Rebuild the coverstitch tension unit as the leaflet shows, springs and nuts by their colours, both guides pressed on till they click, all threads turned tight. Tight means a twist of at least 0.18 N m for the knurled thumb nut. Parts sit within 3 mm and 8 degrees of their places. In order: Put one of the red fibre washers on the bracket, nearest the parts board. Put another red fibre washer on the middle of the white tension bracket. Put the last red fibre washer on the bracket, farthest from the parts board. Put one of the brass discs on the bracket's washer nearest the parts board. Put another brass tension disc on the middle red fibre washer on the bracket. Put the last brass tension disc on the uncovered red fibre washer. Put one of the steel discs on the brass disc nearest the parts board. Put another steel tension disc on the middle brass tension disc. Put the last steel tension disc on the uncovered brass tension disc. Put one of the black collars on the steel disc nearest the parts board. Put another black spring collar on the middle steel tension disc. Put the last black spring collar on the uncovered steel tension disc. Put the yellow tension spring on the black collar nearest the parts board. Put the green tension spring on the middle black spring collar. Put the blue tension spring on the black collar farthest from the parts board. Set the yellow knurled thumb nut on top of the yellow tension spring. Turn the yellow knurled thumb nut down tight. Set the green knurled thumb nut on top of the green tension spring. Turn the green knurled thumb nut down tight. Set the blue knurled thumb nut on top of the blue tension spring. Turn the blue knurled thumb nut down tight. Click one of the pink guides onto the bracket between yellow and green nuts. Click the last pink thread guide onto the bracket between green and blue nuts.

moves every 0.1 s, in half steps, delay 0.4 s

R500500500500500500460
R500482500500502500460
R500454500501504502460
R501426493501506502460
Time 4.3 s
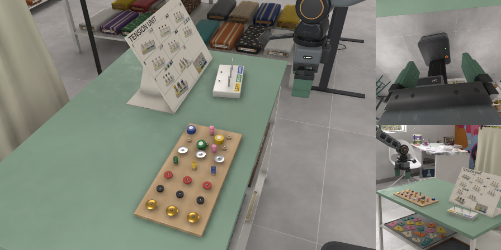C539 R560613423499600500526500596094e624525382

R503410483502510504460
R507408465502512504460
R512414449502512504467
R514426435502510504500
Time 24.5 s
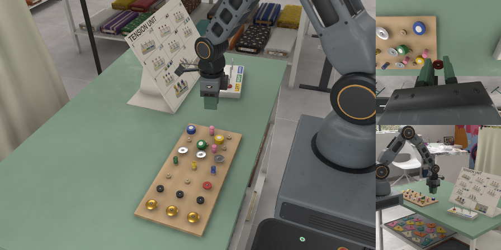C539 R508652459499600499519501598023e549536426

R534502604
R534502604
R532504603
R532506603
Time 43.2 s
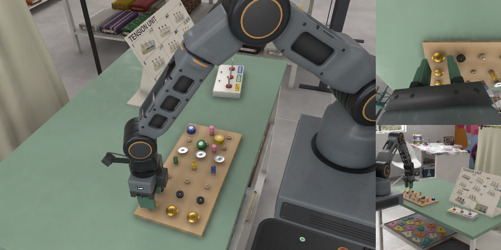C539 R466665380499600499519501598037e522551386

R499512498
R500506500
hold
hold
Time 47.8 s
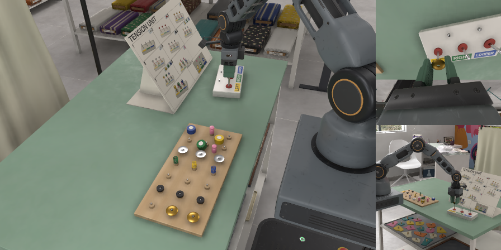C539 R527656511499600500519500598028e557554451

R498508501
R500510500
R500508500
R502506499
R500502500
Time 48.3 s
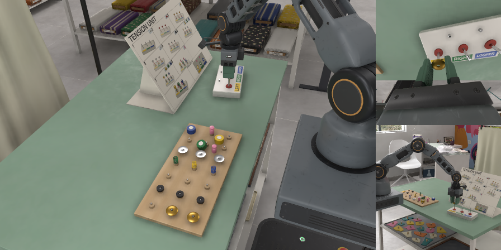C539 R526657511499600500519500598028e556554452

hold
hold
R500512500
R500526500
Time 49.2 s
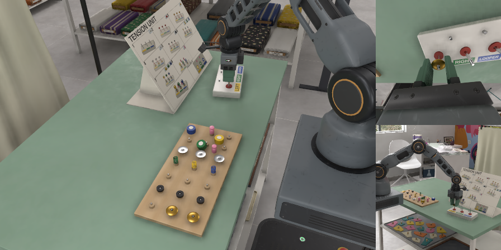C539 R526660511499600500519500598028e556557453

hold
hold
hold
hold
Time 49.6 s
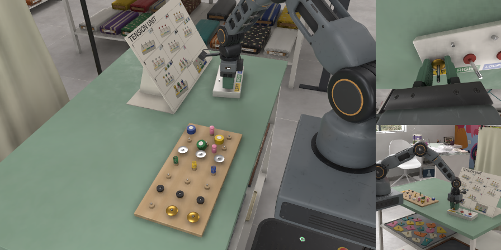C539 R526668511499600500519500598028e554561455

R500496500
R500468500
R498438496
R493422481
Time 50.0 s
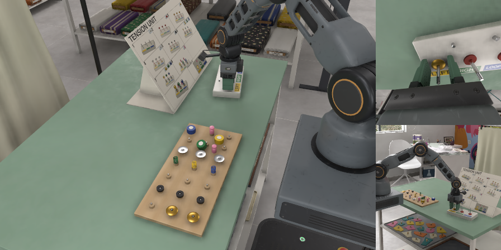C539 R526668511499600500519500598038e554561455

R486428460
R477450431
R467474407
R463490395
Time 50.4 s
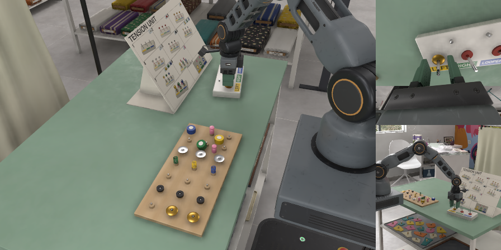C539 R526664511499600500519500598038e555557453

R462494394
R464496393
R463498395
R463498395
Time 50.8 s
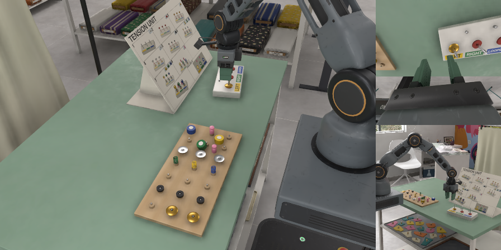C539 R522651498499600500519500598038e555545443

R463500395
R462500394
R462502394
R463502395
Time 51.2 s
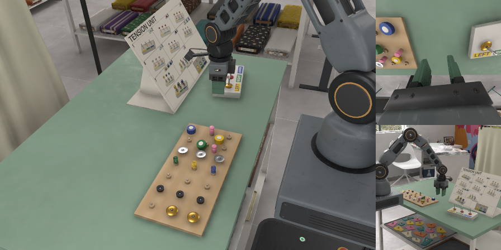C539 R514650476499600500519500598038e552538432

R463504395
R461504396
R460506395
R462506394
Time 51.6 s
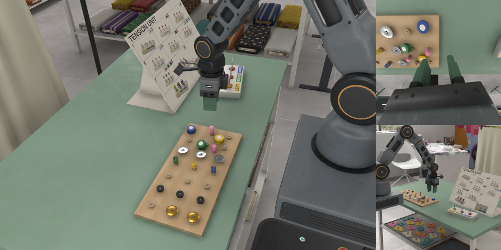C539 R507650454499600500519500598038e549534421

R463508395
R461510396
R460510397
R460512395
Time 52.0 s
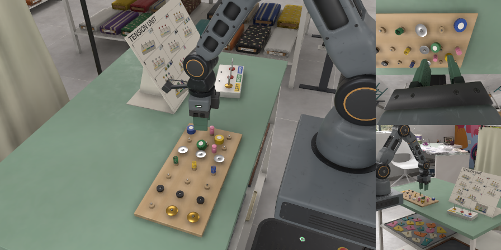C539 R499651432499600500519500598038e545533411

R460516395
R460518395
R462522398
R465530403
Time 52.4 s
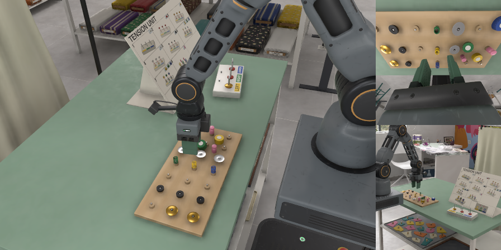C539 R491653410499600500519500598038e540534401

R468538413
R477540440
R487538471
R494524492
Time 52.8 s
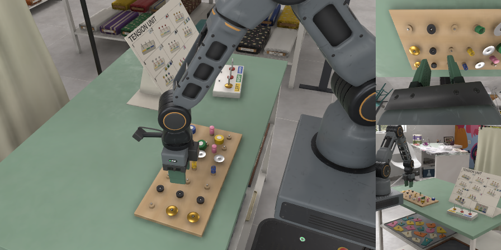C539 R484656388499600500519500598038e534538391

hold
hold
R500500500
hold
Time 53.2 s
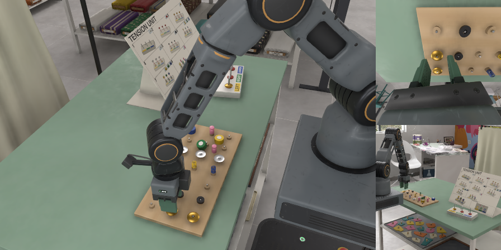C539 R480664375500600500519500598038e528545384

R502508499
R502518499
R502522499
R500522500
R500518500
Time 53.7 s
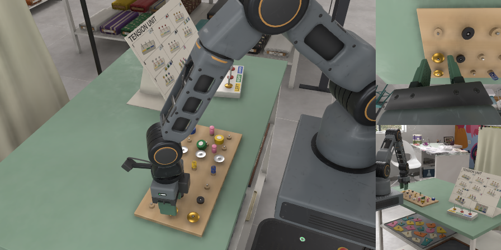C539 R479665375499600499519501598038e527546383

R500512500
R500506500
hold
hold
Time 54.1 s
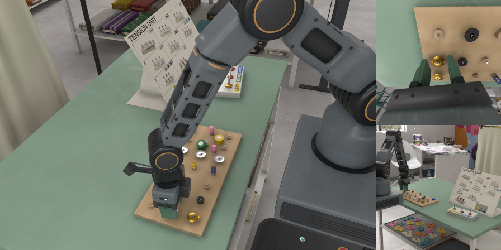C539 R479669375499600499519501598038e525548383

R500500500501500502485
hold
hold
hold
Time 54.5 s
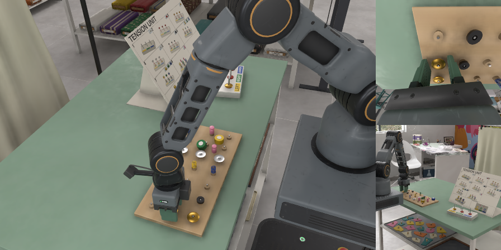C539 R479671375499600499519501598038e524549383

hold
hold
R501496502
R500478504500500500494
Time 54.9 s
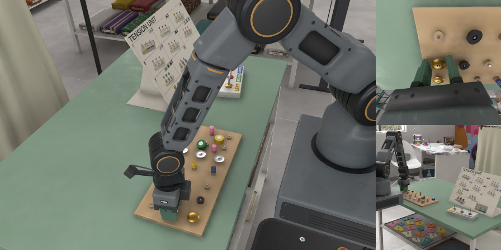C539 R479671375498600500519501598031e524549383

R505458513
R514448542
R525450572
R531460592
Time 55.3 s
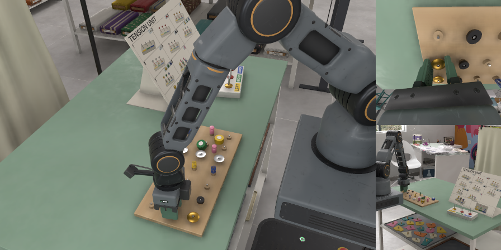C539 R479670375499600500519501598028e524549383

R533470597
R534478599
R533482602
R534484604
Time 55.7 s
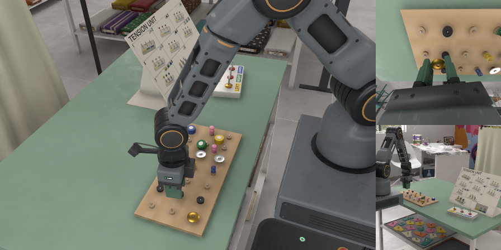C539 R483660385498600499519501598028e531541388

R536486603
R536488603
R534492604
R532492605
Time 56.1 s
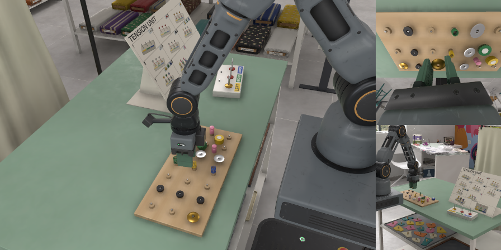C539 R490656406498600499519501598028e537536399

R534492604
R534494604
R535496605
R533496606
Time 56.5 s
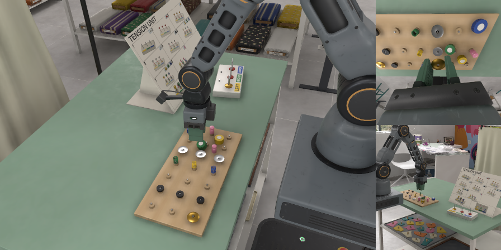C539 R497653428498600499519501598028e542534409

R535496605
R534498604
R535500605
R533500606
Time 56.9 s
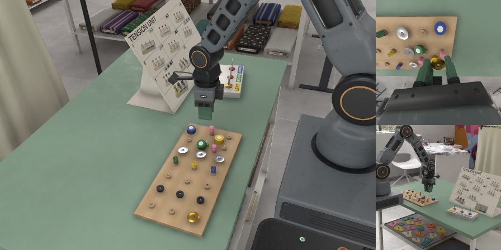C539 R504652449498600500519501598028e547534419

R533500606
R532500605
R534502604
R535502605
